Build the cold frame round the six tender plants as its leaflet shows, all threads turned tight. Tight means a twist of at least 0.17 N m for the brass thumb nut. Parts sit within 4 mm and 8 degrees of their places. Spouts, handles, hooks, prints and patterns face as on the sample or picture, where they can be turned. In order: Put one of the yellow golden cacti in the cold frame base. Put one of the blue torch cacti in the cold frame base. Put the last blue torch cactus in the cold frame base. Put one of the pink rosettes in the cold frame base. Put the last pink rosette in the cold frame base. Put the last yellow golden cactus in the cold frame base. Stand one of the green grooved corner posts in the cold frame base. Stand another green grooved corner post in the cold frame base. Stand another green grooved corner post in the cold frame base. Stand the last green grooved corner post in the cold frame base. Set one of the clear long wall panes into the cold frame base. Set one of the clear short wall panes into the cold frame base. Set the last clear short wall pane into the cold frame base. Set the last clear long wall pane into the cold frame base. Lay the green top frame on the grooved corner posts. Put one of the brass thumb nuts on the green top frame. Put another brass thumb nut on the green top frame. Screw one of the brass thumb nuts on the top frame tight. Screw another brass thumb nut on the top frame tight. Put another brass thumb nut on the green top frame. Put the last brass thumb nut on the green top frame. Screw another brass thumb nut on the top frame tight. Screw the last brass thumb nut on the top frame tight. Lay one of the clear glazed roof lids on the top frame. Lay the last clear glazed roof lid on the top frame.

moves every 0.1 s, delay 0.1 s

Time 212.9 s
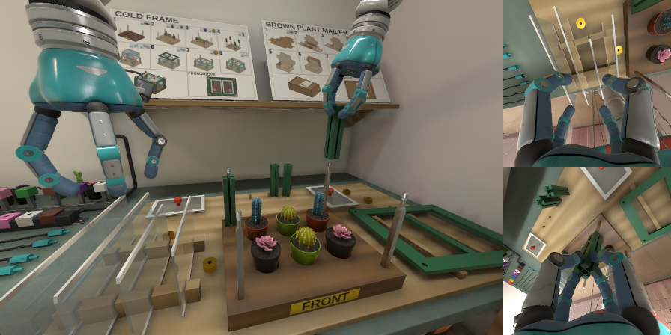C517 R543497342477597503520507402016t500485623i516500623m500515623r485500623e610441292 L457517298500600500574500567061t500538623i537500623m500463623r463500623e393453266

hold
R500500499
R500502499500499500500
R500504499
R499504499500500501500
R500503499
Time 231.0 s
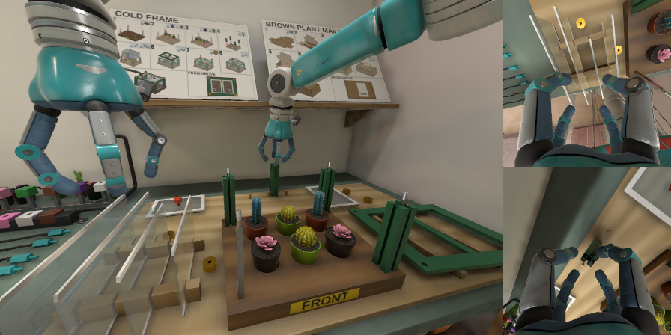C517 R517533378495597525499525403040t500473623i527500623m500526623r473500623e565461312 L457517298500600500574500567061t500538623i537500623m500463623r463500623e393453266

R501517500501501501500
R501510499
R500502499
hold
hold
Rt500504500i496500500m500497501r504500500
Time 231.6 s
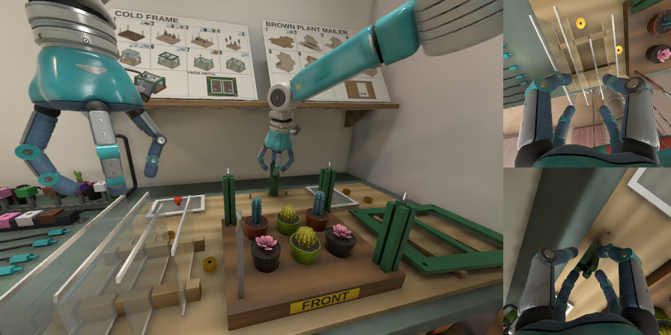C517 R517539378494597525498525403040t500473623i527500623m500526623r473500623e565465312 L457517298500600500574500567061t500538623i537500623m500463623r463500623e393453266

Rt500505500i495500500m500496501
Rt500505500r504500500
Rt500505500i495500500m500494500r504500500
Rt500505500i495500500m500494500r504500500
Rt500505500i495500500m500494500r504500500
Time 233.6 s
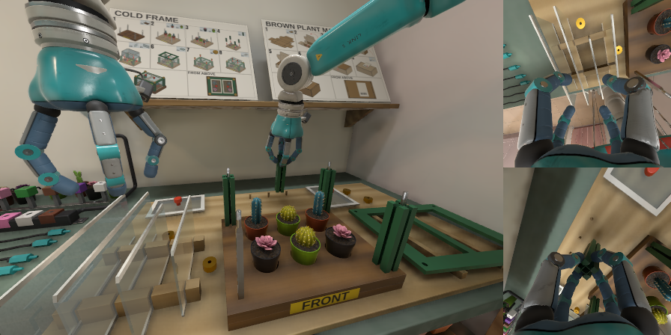C517 R520528362494597525499525403018t500485623i516500623m500516623r486500622e575450309 L457517298500600500574500567061t500538623i537500623m500463623r463500623e393453266

R487471440m501474484
R485469441
R483468443e497468483
R481467443498499500500e493470483
R480467444
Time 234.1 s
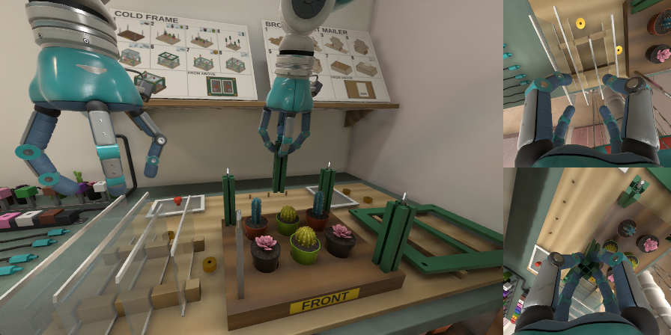C517 R513513331494597524499524403018t500485623i516500623m500516623r486500622e579432300 L457517298500600500574500567061t500538623i537500623m500463623r463500623e393453266

R481467444
R480468444499500499500
R479470444
R480476447m501474484
R481484454499499500500m501474484e480482483
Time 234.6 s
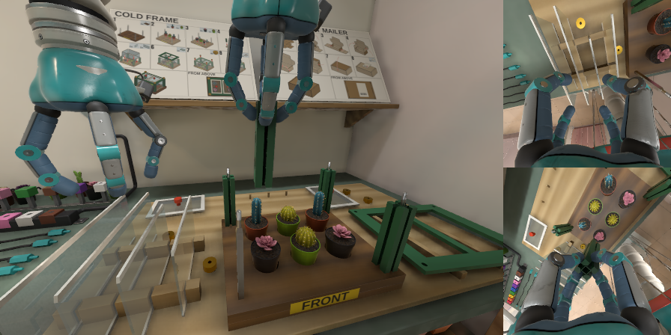C517 R502497301495597523500523403018t500485623i516500623m500516623r486500622e573418290 L457517298500600500574500567061t500538623i537500623m500463623r463500623e393453266

R485497469m501474484
R488507483m501474484
R493508493499500500500m502474484
Rm502474484
R500500499m502474484
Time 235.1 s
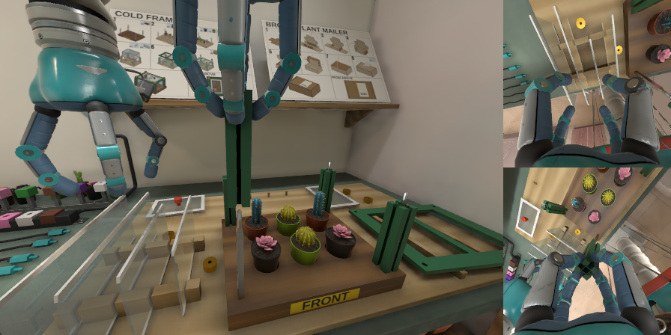C517 R496497290495598522500522402017t500485623i516500623m500516623r486500622e564413286 L457517298500600500574500567061t500538623i537500623m500463623r463500623e393453266

Rm502474484
Rm502474484
Rm502474484
Rm502474484
Ri474501484m502474484
R500499500i474501484m502474484
R500500500499496500500i474501484m502474484r522501486
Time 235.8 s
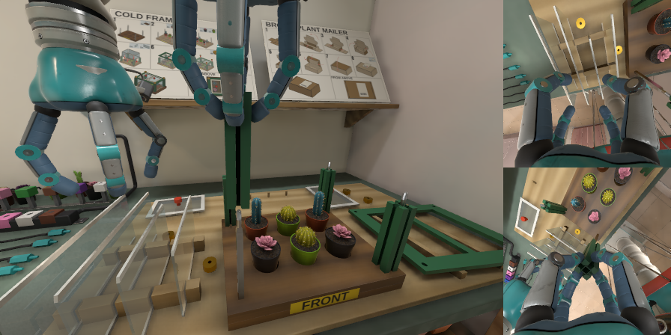C517 R496498290495598521500521402017t500485623i516500623m500516623r486500622e563413286 L457517298500600500574500567061t500538623i537500623m500463623r463500623e393453266

R500501501499493499500i474501484m502474484r522501486
R500501501499492499500i474501484m502474484r522501486
R499501500499492499500i474501484m502474484r522501486
R499502500499495499500i474501484m502474484r522501486
R500502500i474501484m502474484r522501486
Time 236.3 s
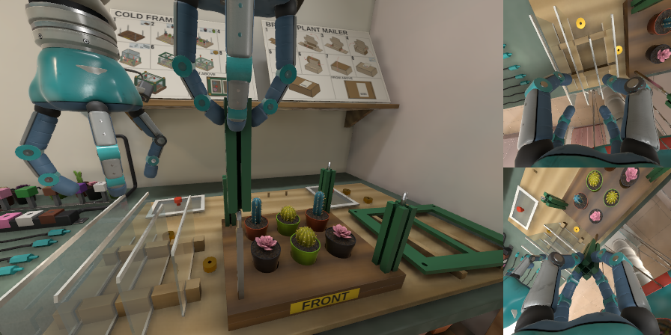C517 R495499290494598519513519403017t500485623i516500623m500516623r486500622e564416288 L457517298500600500574500567061t500538623i537500623m500463623r463500623e393453266

R500502499i474501484m502474484r522501486
R500503499i474501484m503474484r522501486
R501503499i474501484m503474484r522501486
R501502499t501517491i474501484m503474484r522501486
R500501499t501517491i474501484m503474484r523501486
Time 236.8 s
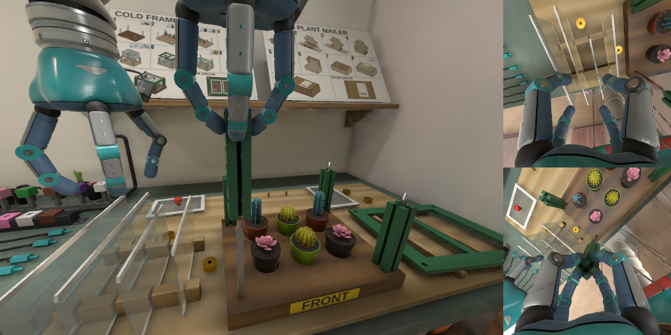C517 R495501290494598518513519403017t500485623i516500623m500516623r486500622e564417289 L457517298500600500574500567061t500538623i537500623m500463623r463500623e393453266

Rt501517491i474501484m503474484r523501486
Ri474501484m503474484r522501486
Ri474501484m503474484r522501486
R501499499i474501484m503474484r523501486
R501504499i474501484m503474484r523501486
R500510498i474501484m503474484r522501486
R500514498i474501484m503474484r522501486
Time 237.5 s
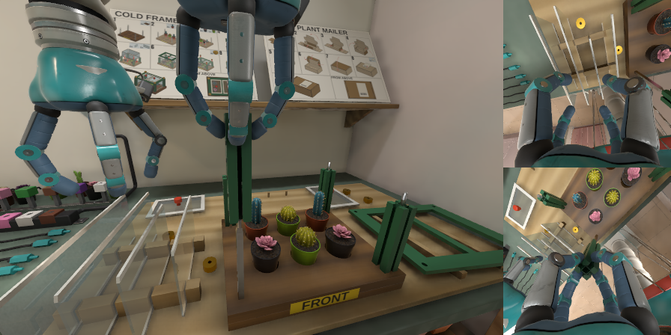C517 R495502290494598518513519403017t500485623i516500623m500516623r486500622e563417290 L457517298500600500574500567061t500538623i537500623m500463623r463500623e393453266

R500516499i474501484m503474484r523501486
R500520499i474501484m503474484r523501486
R501524499i474501484m503474484r522501486
R500529499t501511494i480501489m503481489r515501491
R500532500t501511494i480501489m503481489r515501491e482511506
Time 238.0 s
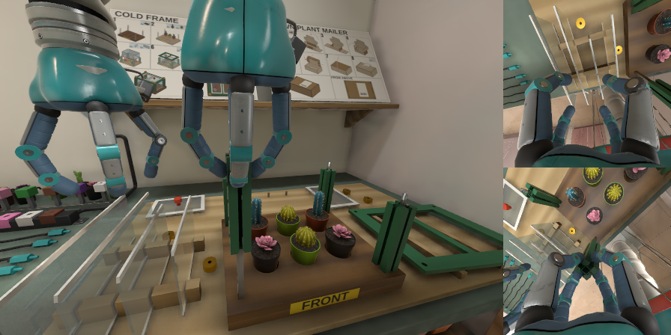C517 R495513290494598518513519403017t500485623i516500623m500516623r486500622e558421292 L457517298500600500574500567061t500538623i537500623m500463623r463500623e393453266

R500532499t501512494i480501489m503481489r515501491e481512505
R500529499t501512494i480501489m503481490r515501492e484514506
R500522499t501512494i480501489m503481490r515501492
R501514500t501512494i480501489m503481490r515501492
R500507499t501512494i480501489m503480490r515501492 L500498499
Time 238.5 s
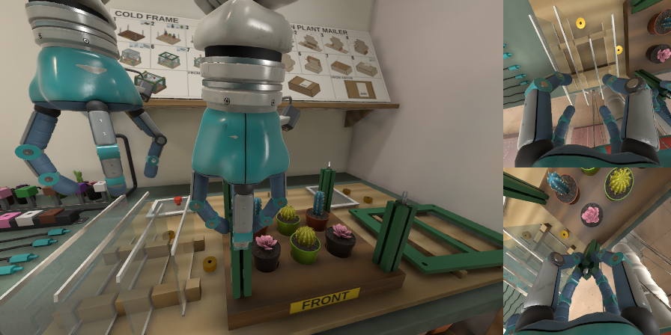C517 R495528290494598518513519403018t500485623i516500623m500516623r485500622e550428296 L457517298500600500574500567061t500538623i537500623m500463623r463500623e393453266

R500503499t501512494i480501489m503480489r515501491
Rt501512494i480501489m503480489r515501491
R500499500t501512494i480501489m503480489r515501492
Rt501512494i480501489m503480489r515501492
Rt501512494i480501489m503480489r515501492
Rt501512494i479501489m504480489r515501492
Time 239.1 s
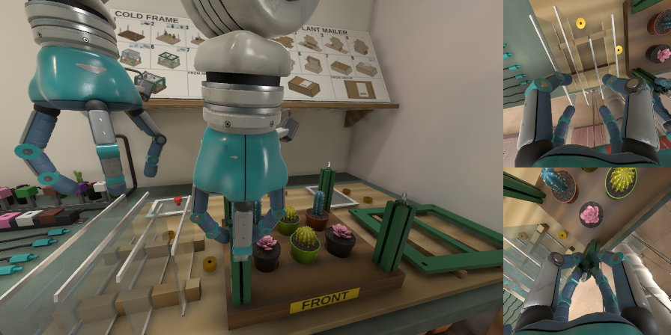C517 R495532290494598518513519403018t500485623i516500623m500516623r485500622e549429296 L457517298500600500574500567061t500538623i537500623m500463623r463500623e393453266

Rt501512494i479501489m504480489r515501492
Rt501512494i479501489m504480489r515501492
Rt501512494i479501488m504480489r515501492e506510508
Rt501512494i479501488m504480489r515501492e513521517
R501499500t501512494i479501488m504480489r515501492e515527519
Rt501512494i479501488m504480489r515501492e515528518
Rt501513493i477501487m504478487r518501490e513530516
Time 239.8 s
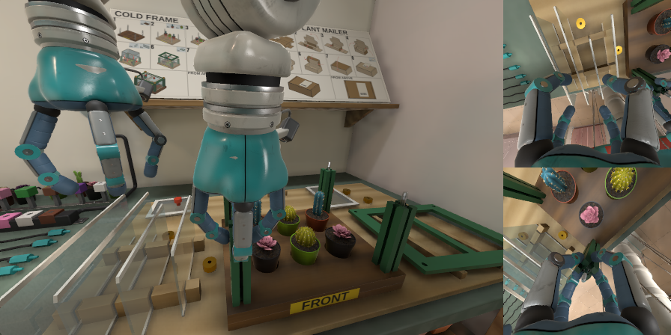C517 R495532290494598518513519403018t500485623i516500623m500516623r485500622e553436302 L457517298500600500574500567061t500538623i537500623m500463623r463500623e393453266

Rt501510495i483501491m502483491r514501493e511527513 L499499498
Rt500503499i495500498m501495498r504500498 L493499495
Rt500499500i501500500m500501500r499500500 L484498489
R500498499t500498500i502500500m500502500r498500500 L473498481
R501495499t500496500i503500500m500503500r497500500 L464499476
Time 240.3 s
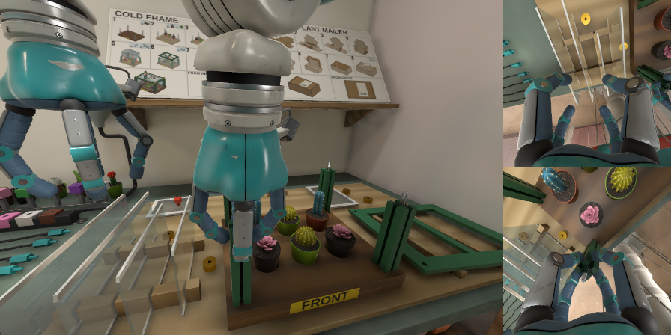C517 R495532290494598518513519403021t500484623i518500624m500518624r484500623e558446307 L452517295500600500574500567061t500538623i537500623m500463623r463500623e390452264

R500487499t500495500i504500500m500504500r496500500 L457499471
R500479499t500493500i506500500m500505499r493500500 L454498469
R500472498500501500500t500495500 L457498470
R498471499500503500500 L463498475e474498459
R489478503498507501500i501500500 L473499482e482498468
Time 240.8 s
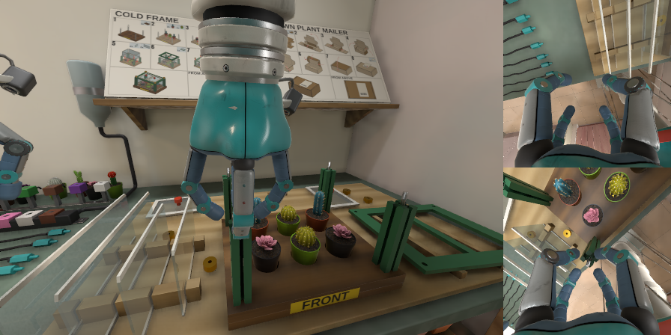C517 R495522290494598518512519403034t500476623i524500623m500523623r477500623e560441306 L429516280500600500574500567061t500538623i537500623m500463623r463500623e371452244

R478487506496512501500 L483499489500500500500e490498479
R463498511495516501500 L492499495
R450504515495517501500
R443507516494518501500
R441508515494520501500
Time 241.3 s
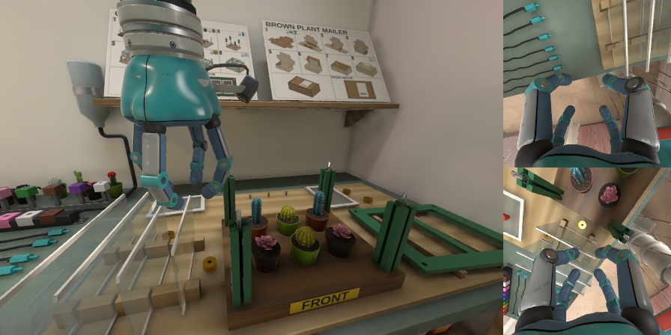C517 R477520296497599512487511402035t500476623i524500623m500524623r476500623e549443304 L423516276500600500574500567061t500538623i537500623m500463623r463500623e365451233

R443511513494523501500
R450515511494524500500
R466519509495521500500
R483520506497515500500
R494513503499508500500
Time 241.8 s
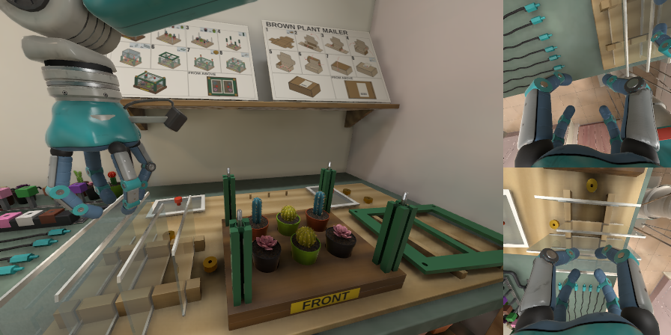C517 R452528301500600501450501414035t500476623i524500623m500524623r476500623e524457297 L423517276500600500574500567061t500538623i537500623m500463623r463500623e366451233

R499505500500503500500
hold
R500499500
hold
hold
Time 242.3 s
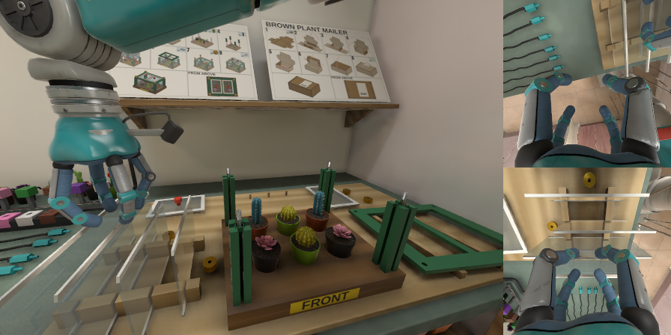C517 R451531302500600500446500416035t500476623i524500623m500524623r476500623e522460296 L423516276500600500574500567061t500538623i537500623m500463623r463500623e366451233

R500500499
R500507500
R500514501
R500517501
R500515501500500501500
R500509500
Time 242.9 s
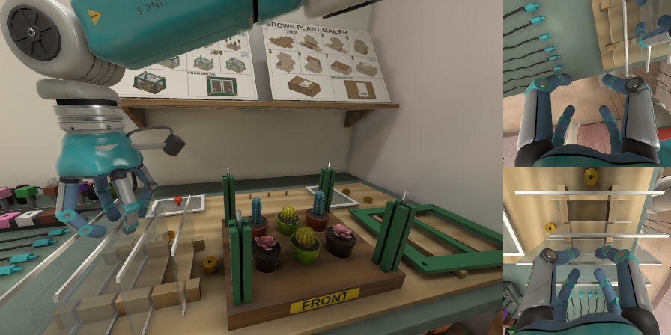C517 R451536302500600500446500416035t500476623i524500623m500524623r476500623e521464296 L423516276500600500574500567061t500538623i537500623m500463623r463500623e366451233

hold
hold
hold
Rt500505500i494500500m500496501r504500501
hold
Rt500505500i494500500m500495500r504500500
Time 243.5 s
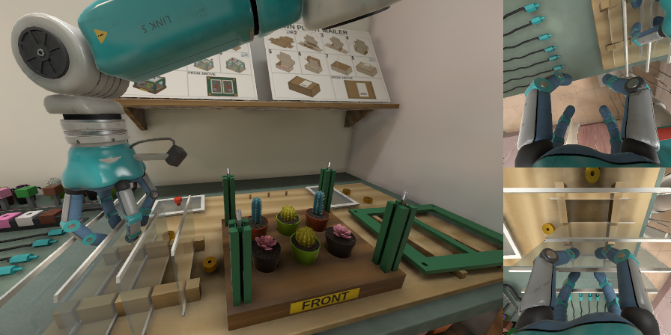C517 R451539302499600500446500416035t500476623i524500623m500524623r476500623e521465296 L423516276500600500574500567061t500538623i537500623m500463623r463500623e366451233

Rt500505500i494500500m500494500r506500500
Rt500505500i494500500m500494500r506500500
Rt500505500i494500500m500494500r505500500
Rt500505500i494500500m500494500r506500500
Rt500505500i494500500m500494500r506500500
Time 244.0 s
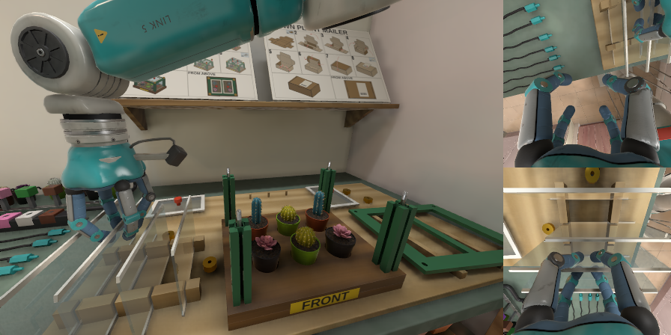C517 R451539302499600500446500416018t500485623i514500624m500516624r484500624e521465296 L423516276500600500574500567061t500538623i537500623m500463623r463500623e366451233

Rt500505500i493500500m500494500r506500500
Rt500505500i493500499m500493499r506500499
Rt500505500i497500499m500493499r507500499
Rt500502499i495500497m500495498r504500498
Rt500506495i488500493m500489493r510500494
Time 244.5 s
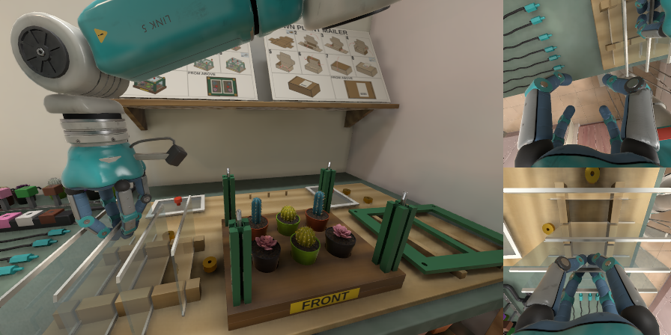C517 R451539302499600500446500416005t500491624i509500624m500510625r490500624e521465297 L423516276500600500574500567061t500538623i537500623m500463623r463500623e366451233

Rt500510493i482500489m500483489r516500490
R500494499t500512493i481500488m500482489r517500490
R500486499t500511494m500483490
R500476500500499500500i482500489r515500491
R501468501500497500500
R502459502500494500500
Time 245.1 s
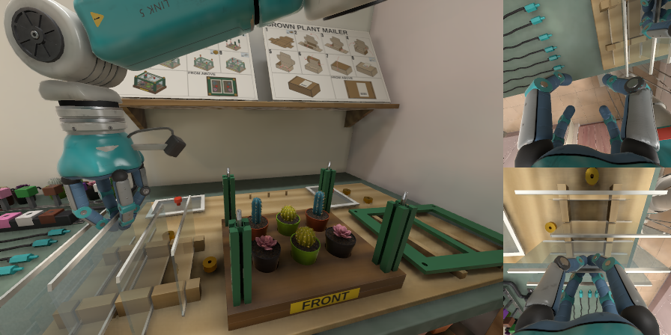C517 R451536302499600500446500416002t500492623i507500623m500508623r492500623e522462296 L423516276500600500574500567061t500538623i537500623m500463623r463500623e366451233

R503449503500489500500
R504442505500484500500
R505440507500479500500
R511443512500475500500
R519448520500471500500
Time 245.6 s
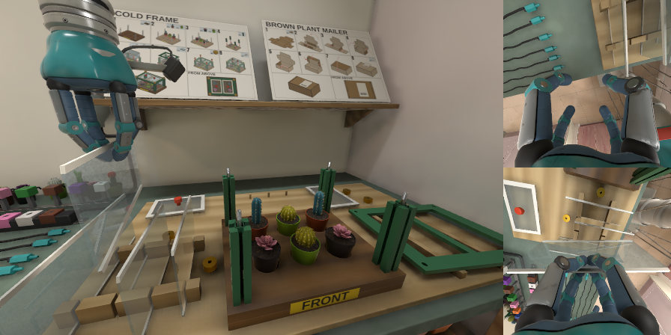C517 R453508305499600500468500405002t500492623i507500623m500508623r492500623e525450295 L423516276500600500574500567061t500538623i537500623m500463623r463500623e366451233

R529458528500470499500
R536471535500471499500
R542483538500474500500
R545492539500477500500
R548498535500481500500
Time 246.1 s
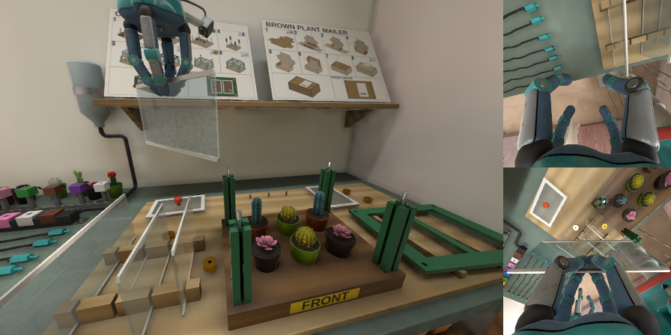C517 R469489321500600500519500402002t500492623i507500623m500508623r492500623e538443300 L423517276500600500574500567061t500538623i537500623m500463623r463500623e366451233

R551503530500483500500
R554507522500480500500
R554511513500475500500
R553515505500472499500
R550519500500473499500
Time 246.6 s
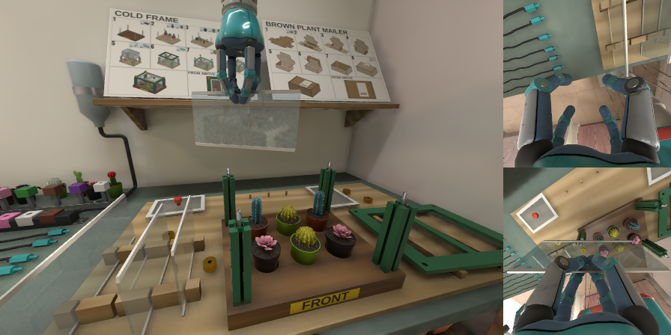C517 R496492336499600499555500417002t500492623i507500623m500508623r492500623e563446308 L423516276500600500574500567061t500538623i537500623m500463623r463500623e366451233

R541520498500476500500m501483489
R527518498500481500500m501483489
R513513498500487500500m501483490
R504506498499494500500m501484490
R501501499m501484490
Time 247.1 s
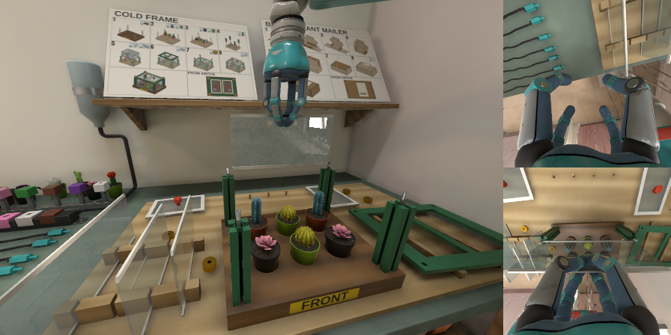C517 R514502336500600499583500445002t500492623i507500623m500508623r492500623e581452309 L423516276500600500574500567061t500538623i537500623m500463623r463500623e365451233

R500499499500500500500m501483490
R500499499m502483490
Ri482499489m502483490r515499491
Ri482499489m502483490r515499491
Ri482499489m502483489r515499491
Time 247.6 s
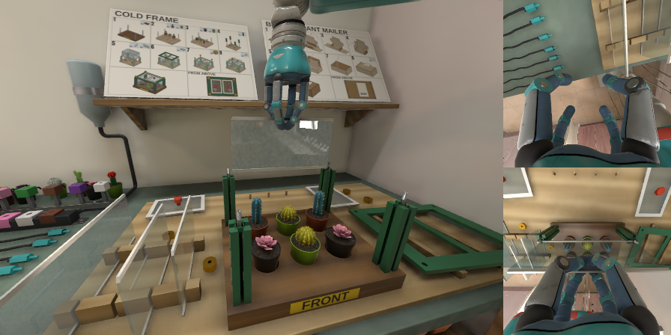C517 R515503336500600499584499446002t500492623i507500623m500508623r492500623e582453309 L423516276500600500574500567061t500538623i537500623m500463623r463500623e366451233

Ri482499489m502483489r515499491
R499498499i482499489m502483489r515499491
R498500499501500499500i482499489m502484490r515499491
R498501499501500498500i482499489m502484490r515499491
R499502499i482499489m502484490r515499491
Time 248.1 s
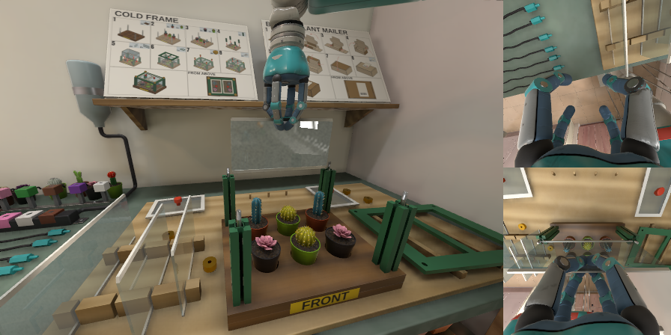C517 R514503336500600499584499446002t500492623i507500623m500508623r492500623e581453309 L423516276500600500574500567061t500538623i537500623m500463623r463500623e366451233

R499503499t501510494i482499489m502483490r515499491
R500503499t501510494i482499489m502483490r515499491
R500503499t501510494i482499489m502484490r515499491
R500502499i482499489m502483489r515499491
R500501498i482499489m502483489r515499491
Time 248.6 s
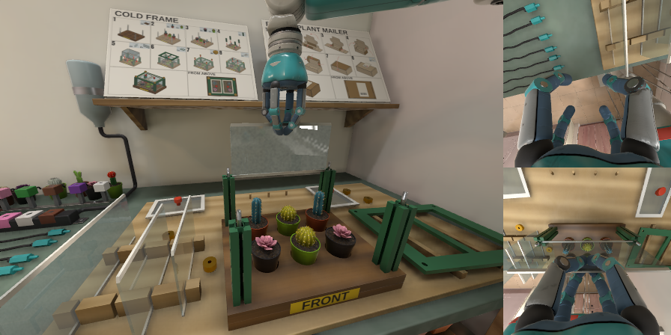C517 R514505336502600499584498446002t500492623i507500623m500508623r492500623e580454309 L423516276500600500574500567061t500538623i537500623m500463623r463500623e366451233

Rt501510494i482499489m502483490r515499491
R501499499t501510494i482499489m502484490r515499491
Rt501510494i482499489m502484490r515499491
Ri482499489m502483489r515499491
R500501499i482499489m502483489r515499491
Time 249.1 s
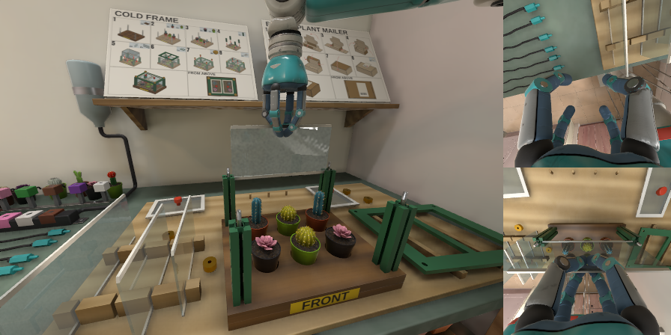C517 R514506336502600499584498446002t500492623i507500623m500508623r492500623e581454309 L423516276500600500574500567061t500538623i537500623m500463623r463500623e366451233

R500506499i482499489m502484489r515499491
R500514499500499500500i482499489m502484489r515499491
R500521499t501511494i482499489m503484490r515499491
R500526499i482499489m503484490r514499491
R500529499t501511493i482499489m503484490r514499491
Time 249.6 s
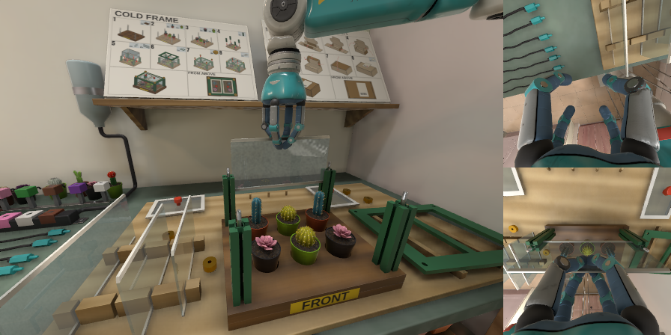C517 R514514336502600499585498447002t500492623i507500623m500508623r492500623e581457310 L423516276500600500574500567061t500538623i537500623m500463623r463500623e366451233

R500530500t501510493i482499489m503484490r514499491
R500529499t501510493i482499489m503484490r514499491
R500524499t501510494i482499489m503484490r514499492
R500517499t501511494i482499489m503484490r514499492
R500510499t501511494i482499489m503484490r514499492
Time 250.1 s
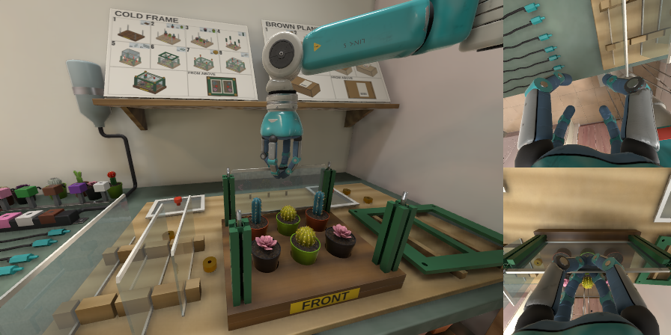C517 R514530336502600499585498447002t500492622i507500623m500508623r492500623e581465311 L423516276500600500574500567061t500538623i537500623m500463623r463500623e366451233

R501504500t501511494i482499489m503484490r514499492
R501500500t501511494i482499489m503484490r514499492
R500499499t501511494i482499489m503484490r514499492
R500499499t501510494i482499489m503484490r514499492
Rt501510493i482499489m503484490r514499492
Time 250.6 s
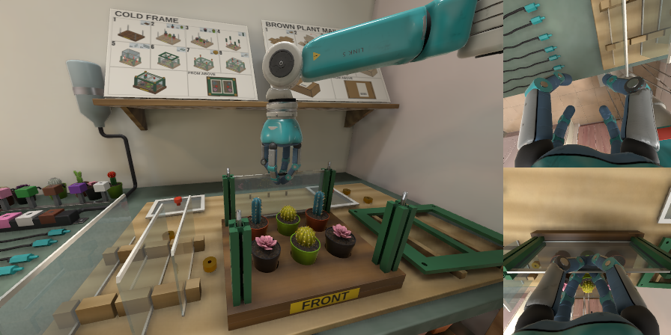C517 R514532336501600499584498446002t500493623i507500623m500508623r491500623e581467312 L423516276500600500574500567061t500538623i537500623m500463623r463500623e366451233

Rt501510493i482499489m503484490r514499492
Rt501510494i482499489m503484490r514499492
Rt501511494i482499489m503484490r514499492
Rt500505497i491499495m502492495r507499496
Rt500500499i499500500m500499500r501500500
R500497499t500498500i501500500m500501500r499500500
Rt500498500i502500500m500502500r497500500
R501492499t500497499i503500499m500503499r496500499
R501483499t500492500i510500499m500508499r492500499
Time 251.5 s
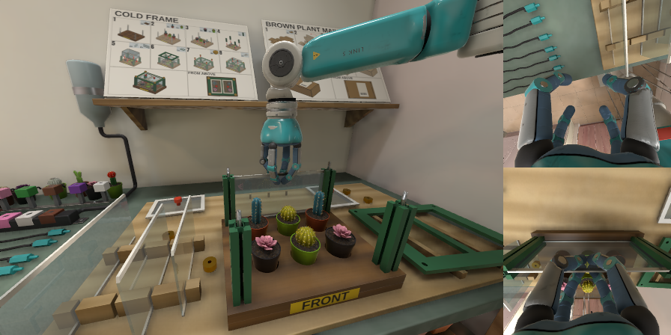C517 R514532336502600499584498447008t500490623i510500624m500511624r489500623e581467312 L423516276500600500574500567061t500538623i537500623m500463623r463500623e366451233

R500476498500496500500t500489500i514500499m500512499r489500500
R498473496500487500500t500492501i510500500m500509500r492500501
R491476490500476500500i505500500m500505501
R480485479499464501500
R469494470499458501500e480497502
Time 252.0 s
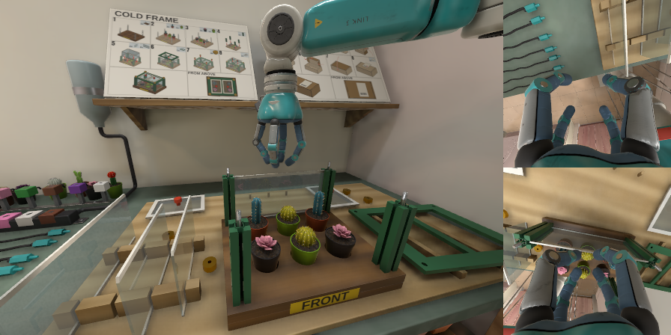C517 R511520333501600500595499470028t500479623i521500623m500521623r479500623e580462311 L423516276500600500574500567061t500538623i537500623m500463623r463500623e365451233

R461500465500458500500
R455503463500460500500
R451505462500462501500
R450507465500462501500
R452511469500459501500
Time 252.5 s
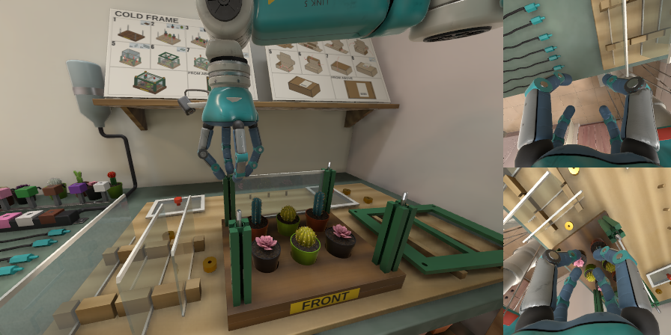C517 R491521316501600500593500538029t500479623i521500623m500522623r479500623e563463312 L423517276500600500574500567061t500538623i537500623m500463623r463500623e366451233

R461516477500463501500
R473519486500471500500
R485516494500481500500
R494509498
R499502500500498501500
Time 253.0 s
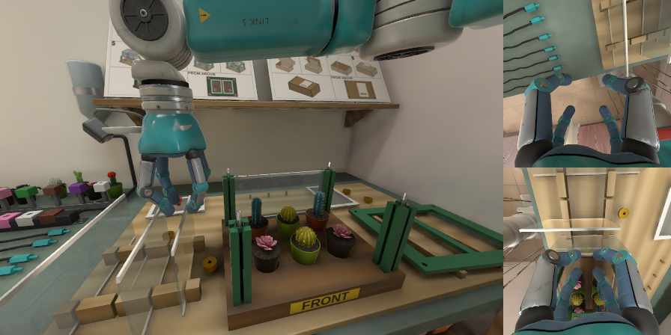C517 R473530306500600499555500584029t500479623i521500623m500522623r479500623e545469309 L423517276500600500574500567061t500538623i537500623m500463623r463500623e366451233

R501500500
hold
hold
hold
R500506499
R499514499
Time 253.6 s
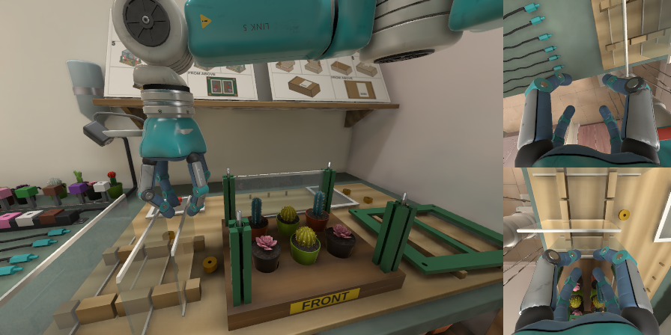C517 R473531306500600499554501584029t500479623i521500623m500522623r479500623e545470309 L423517276500600500574500567061t500538623i537500623m500463623r463500623e366451233

R499518498
R500516498
R500509499
R500502499500499499500
hold
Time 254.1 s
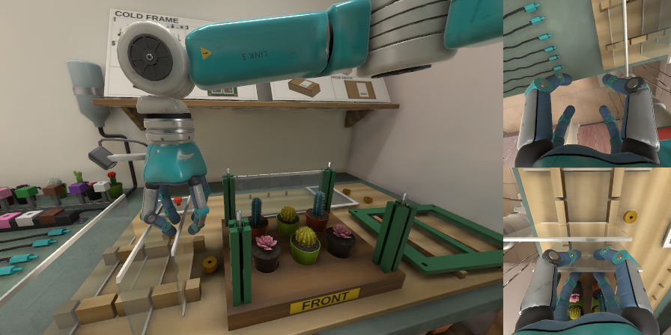C517 R472539306500600499554501584029t500479623i521500623m500522623r479500623e544474309 L423517276500600500574500567061t500538623i537500623m500463623r463500623e366451233

R500498499500500500500
Rt500504500i496500500m500495500r504500500
Rt500505500r505500500
Rt500505500i495500500m500494500r505500500
Rt500505500i495500500m500494500r506500500
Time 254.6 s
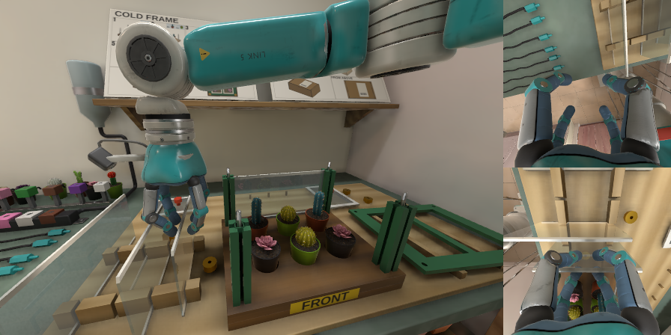C517 R472539306500600499554500584023t500482623i519500623m500519624r481500623e544474309 L423517276500600500574500567061t500538623i537500623m500463623r463500623e366451233

Rt500505500i495500500m500494500r506500500
Rt500505500i495500500m500494500r506500500
Rt500505500i495500500m500494499r506500499
Rt500505500i495500500m500494499r506500499
Rt500502500i495500500m500494500r506500500
